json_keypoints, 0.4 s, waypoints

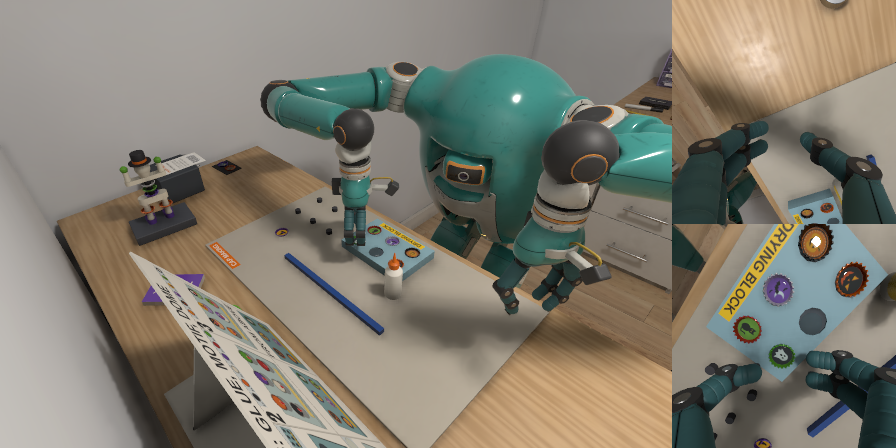R 432 -44 47, -1 0 -100, 73 68 -1, 42, tips 0 -30 129, 12 29 130, -12 29 130. L 427 315 118, -1 0 -100, 90 -44 -1, 34, tips 0 26 146, 12 -25 146, -12 -25 147. Base. Camera 880 442 557, -51 -63 -59, -75 66 -5
{"right": {"points": [432.9, -43.4, 166.9, 409.4, -64.7, 47.2, 454.4, -22.5, 46.7], "thumb": [0.0, -30.0, 129.5], "index": [11.5, 28.9, 130.1], "middle": [-11.5, 28.5, 130.2]}, "left": {"points": [428.6, 315.1, 237.7, 451.6, 303.1, 117.4, 402.9, 327.1, 117.9], "thumb": [0.0, 26.5, 145.9], "index": [11.5, -24.7, 146.1], "middle": [-11.5, -25.2, 146.8]}, "base": [0.0, 0.0, 0.000]}

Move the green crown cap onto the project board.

{"right": {"points": [432.5, -43.6, 163.4, 408.9, -64.9, 43.6, 454.0, -22.7, 43.2], "thumb": [0.0, -29.7, 129.5], "index": [11.5, 29.2, 130.2], "middle": [-11.5, 27.9, 130.0]}, "left": {"points": [428.7, 318.0, 237.8, 452.2, 306.5, 117.5, 403.4, 330.7, 118.0], "thumb": [0.0, 26.6, 146.4], "index": [11.5, -24.8, 146.0], "middle": [-11.5, -25.1, 146.8]}, "base": [0.0, -0.1, 0.000]}
